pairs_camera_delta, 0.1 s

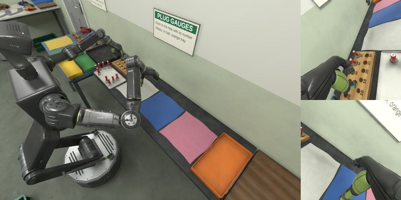R -15 -124 925, 1 66 75, 77 -49 41, 96, tips 15 -12 123, 21 106 124, 4 106 125, -13 107 122, -28 104 102. L -269 -366 1212, 3 65 76, -100 -4 7, 27, tips 15 -26 125, 24 -68 125, 6 -68 125, -10 -40 66, -22 -39 59. Base. Camera 794, -1 -66 -75

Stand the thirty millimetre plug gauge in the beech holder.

R: position x=+0 y=+0 z=+0 rotation rx=+0.0 ry=+0.1 rz=+0.0 | L: position x=-40 y=-2 z=+4 rotation rx=-0.6 ry=+3.3 rz=+4.4 grip=-1 thumb thumb_x=+0 thumb_y=+0 thumb_z=+0 index index_x=+0 index_y=-1 index_z=+0 middle middle_x=+0 middle_y=+0 middle_z=+0 ring ring_x=+0 ring_y=+0 ring_z=+0 little little_x=+0 little_y=+0 little_z=+0 | base forward=+0 left=+0 turn_left=+0.0
